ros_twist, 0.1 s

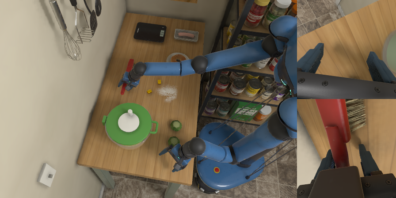R 826 -78 35, 47 2 -88, -88 0 -47, 53. L 498 343 71, 48 15 -87, 74 -59 31, 94. Camera 551 688 1275, 8 -49 -87, -98 -17 1

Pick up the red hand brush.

right_twist: {linear: {x: 0.000, y: 0.000, z: 0.000}, angular: {x: 0.00, y: 0.00, z: 0.00}}
right_gripper: {position: 0.050}
left_twist: {linear: {x: 0.000, y: 0.000, z: 0.000}, angular: {x: 0.00, y: 0.00, z: 0.00}}
left_gripper: {position: 0.094}
